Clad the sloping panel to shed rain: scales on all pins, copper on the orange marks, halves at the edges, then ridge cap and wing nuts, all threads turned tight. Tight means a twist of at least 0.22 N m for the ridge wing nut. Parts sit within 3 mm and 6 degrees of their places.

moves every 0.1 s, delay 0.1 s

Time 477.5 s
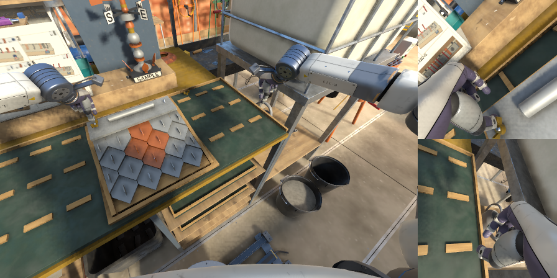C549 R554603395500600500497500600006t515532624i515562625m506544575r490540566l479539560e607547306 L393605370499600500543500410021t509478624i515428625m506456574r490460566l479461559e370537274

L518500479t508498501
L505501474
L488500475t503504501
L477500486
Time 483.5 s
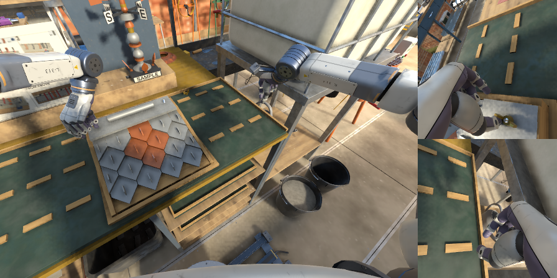C549 R553603395500600500497500600006t515532624i515562625m506544575r490540566l479539560e607547305 L392605350500600500539500592027t512484624i515428625m506456574r490460566l479461559e392532297

L481501518t502493500
L491501525t506493500
L506501526t508497501
L518502520t506502501
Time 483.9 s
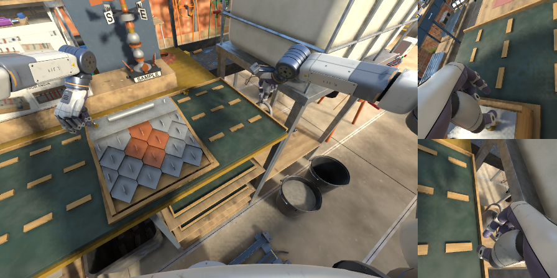C549 R554603395500600500497500600006t515532624i515562625m506544575r490540566l479539560e607547306 L387605356500600500538500592015t512473623i515428625m506456574r490460566l479461559e395536301

L524501507t504504501
L523500495t501505501
L514499492t498505500
L504499494t496505500
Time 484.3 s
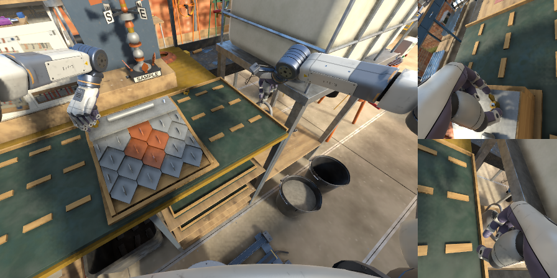C549 R554603395500600500497500600006t515532624i515562625m506544575r490540566l479539560e607547306 L395605358500600500538500592019t521477625i515428625m506456574r490460566l479461559e399536303

L499499497t494503500
L499497500t493501500
L500490501t493500500
L499484502t494499500
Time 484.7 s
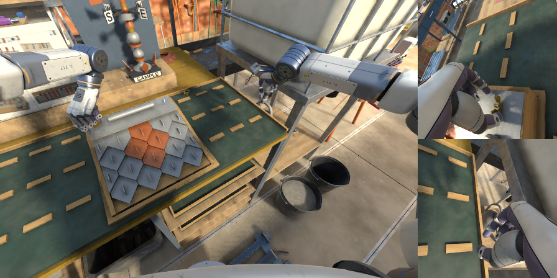C549 R554603395500600500497500600006t515532624i515562625m506544575r490540566l479539560e607547305 L395605357500600500538500592023t517481625i515428625m506456574r490460566l479461559e399536303

L498488505t495498499
L497498509500498500500t498497499
L498503508500487500500t502498500
L499503505500478500500t503499500
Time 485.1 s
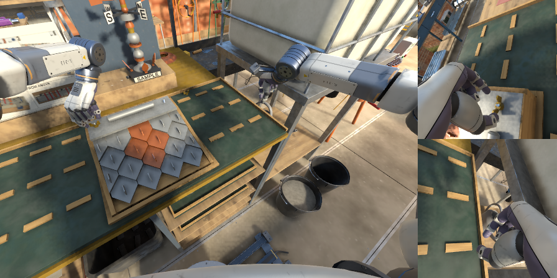C549 R554603395500600500497500600006t515532624i515562625m506544575r490540566l479539560e607547306 L394601360500600500532500595021t512478624i515428625m506456574r490460566l479461559e402537305

L499501501500481500500
hold
L500499499
hold
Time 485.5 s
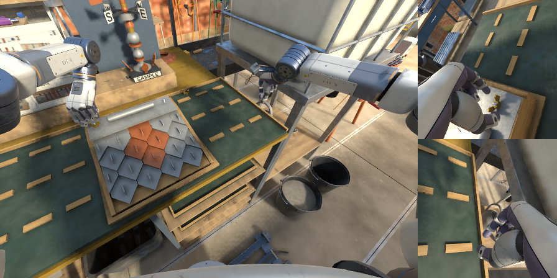C549 R554603395500600500497500600006t515532624i515562625m506544575r490540566l479539560e607547306 L394601360500600500516500599021t515478624i515428625m506456574r490460566l479461559e404540306

hold
L500505501500503500500t500489500i500511500
L500509500500506500500
L500511499500507500500t500495500i500506500
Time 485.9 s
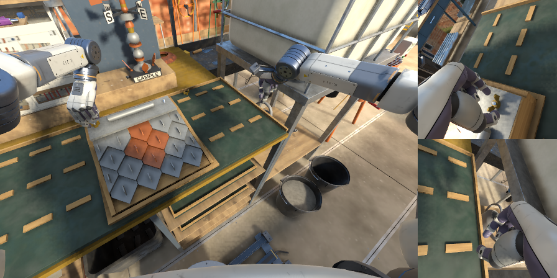C549 R554603395500600500497500600006t515532624i515562625m506544575r490540566l479539560e607547305 L394603360500600500519500598013t515473624i515434626m506456574r490460566l479461559e404540306

L500509500500506500500t501496499i501505499m500500499r500500499l500500499
L500506500500505500500t500498500i500503500m499500500r499500500l500500501
L500502500500505500500l500500501
L500500500500505500500t500501500i500501500l500500501
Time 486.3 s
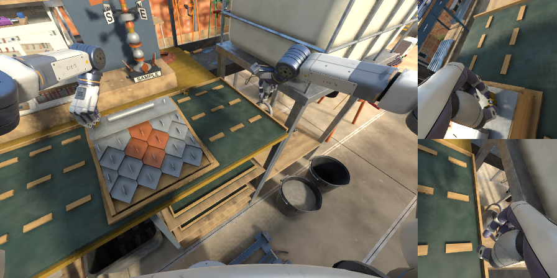C549 R554603395500600500497500600006t515532624i515562625m506544575r490540566l479539560e607547305 L394606360500600500527500596004t515467624i516440626m506456574r490460566l479461560e403540306

L500500500500507500500t501495498i501506497m500500499r500500499l500500498e500494500
L500500500500516500500t501490497i502511496m501500497r501500497
L500500501500527500500t501489497i502512496l501500497
L500500500500533500500t501489497m500500497r500500497l501499497
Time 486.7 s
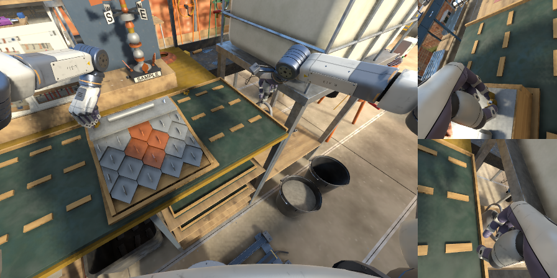C549 R554604395500600500497500600006t515532624i515562625m506544575r490540566l479539560e607547305 L394606360500600500542500591002t515466623i516441625m506456572r490460564l478461558e402538305

L500500500500534500500t500492498i502510497m500500497r500500497
L499500501500535500500t499493498i501509497m500500497r500500497l501499498
L499500501500535500500t498498499i501505498m500500497r500500497l500500498
L500500501500535500500t498497499m500500497l500500498e481491484
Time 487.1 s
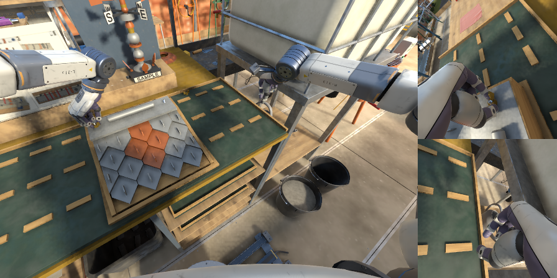C549 R554604395500600500497500600006t515532624i515562625m506544575r490540566l479539560e607547306 L394606360500600500580500561002t516466624i516441625m506456569r490460561l479460555e397532301

L500500501500534500500t498495498i501507498m500500497r500499497l500500498
L500500501500534500500t498497499i501505499m500500497l500499498e476500481
L500500501500535500500t498496499i501506499
L500500501500535500500t497495499i501508498m500499498r499499499e472508477
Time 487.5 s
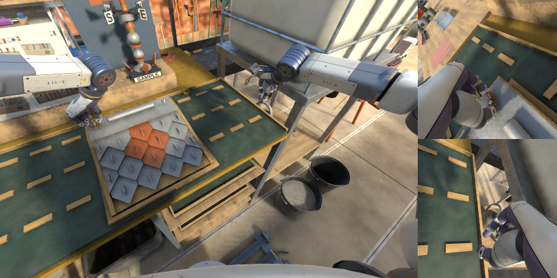C549 R554604395500600500497500600006t515532624i515562625m506544575r490540566l479539560e607547306 L394606360500600499599500517003t517466624i516440625m507456565r490459558l479459552e389529295

L500500501501535500500t499493498i502509497l500499499
L500500501501535500500t499491497i502510496r499499499
L500500501500535499500t498490497i502512496m500500499r500499499e477506475
L500500502500534499500t497489496i502513495e476512473
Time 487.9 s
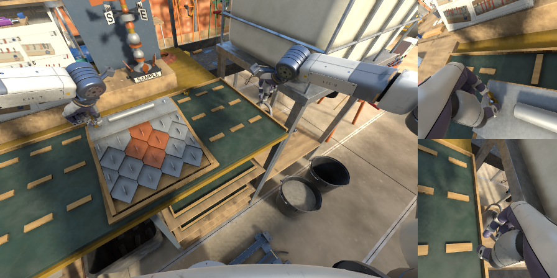C549 R554604395500600500497500600006t515532624i515562625m506544575r490540566l479539560e607547306 L394606360499600500595500469003t521466624i516440625m507455564r490458557l478458551e379531286

L501500503500535500500r500499499
L501500503501535500500t495489496
L502500503501535499500
L502500503501527499500
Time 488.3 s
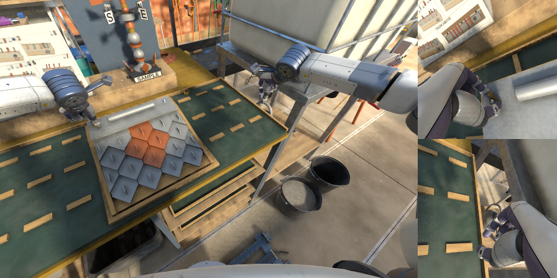C549 R554603395500600500497500600006t515532624i515562625m506544575r490540566l479539560e607547306 L394606360499600499570500429002t524465623i516441625m507455563r490457556l478458551e371535275

L501500501500500500500
hold
hold
hold
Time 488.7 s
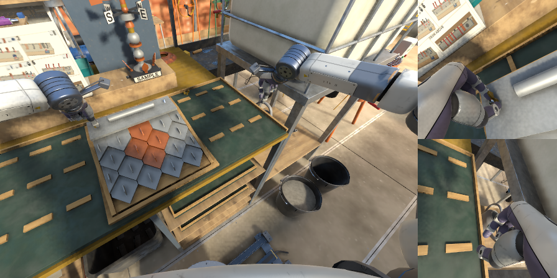C549 R554603395500600500497500600006t515532624i515562625m506544575r490540566l479539560e607547305 L393606360499600499566500425002t523465623i516441625m507455563r490457556l478458551e368536272

hold
L501500501500497500500t494490497i502512496
L501500501499480500500t497495499i501506499
L502500500499463500500t500501500i500499500
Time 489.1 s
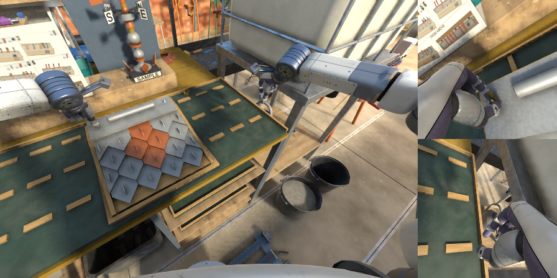C549 R554603395500600500497500600006t515532624i515562625m506544575r490540566l479539560e607547306 L394606360499600500569500427002t523465623i516441625m507455563r490457556l478458551e369536272

L502500500500459500500t501502500i500497500
L501498500500466500500t502504500i500496500e519495524
L500492499500480500500t498507501i499492500m500501503r500501502l500501502
L501483498t495507501i499492500m500500504r500501504l500502503
